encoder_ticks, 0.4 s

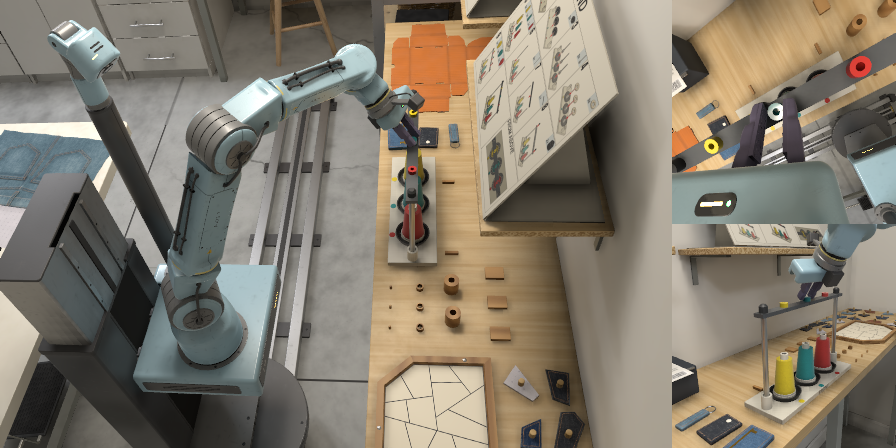R joints -26 18 23 88 -68 78 -120, 519 292 241, 57 -20 -80, -32 -95 0, 19. Torso joints 404. Base. Camera 538 -698 1169, -13 63 -77, 99 9 -10
1749,2258,2311,3047,1278,2931,687,19,404,0,0,2048

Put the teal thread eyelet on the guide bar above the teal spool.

1749,2256,2311,3045,1279,2934,682,26,405,0,0,2048
